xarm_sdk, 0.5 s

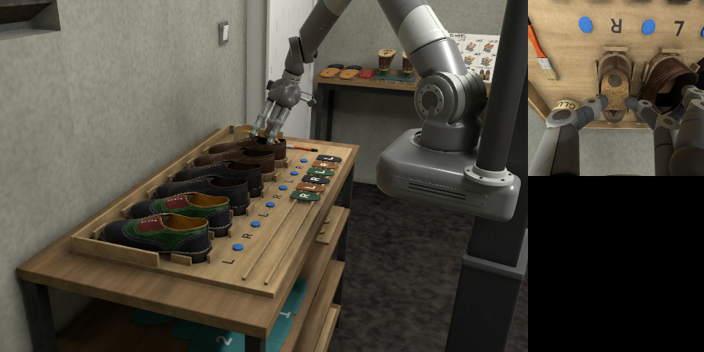R 643 -253 137, 30 7 -95, -18 98 2, 28, tips 0 -26 176, 30 112 167, 0 26 178, -30 115 165. Base. Camera -135 1151 641, 46 -80 -39, -86 -50 2
arm.set_servo_cartesian([643.3, -252.7, 137.5, 178.9, 17.8, -169.7])
arm.set_gripper_position(156)
arm.move_thumb(0.0, -25.7, 176.2)
arm.move_index(30.3, 112.0, 166.7)
arm.move_middle(0.0, 25.6, 177.9)
arm.move_ring(-30.3, 114.7, 165.4)
base.move(0.0, 0.0, 0.0)

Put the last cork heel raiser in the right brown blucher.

arm.set_servo_cartesian([639.7, -253.1, 119.8, 178.7, 18.1, -169.8])
arm.set_gripper_position(72)
arm.move_thumb(0.0, -22.7, 175.3)
arm.move_index(30.3, 112.8, 166.3)
arm.move_middle(0.0, 21.0, 176.5)
arm.move_ring(-30.3, 118.5, 162.2)
base.move(-0.2, 0.0, 0.0)
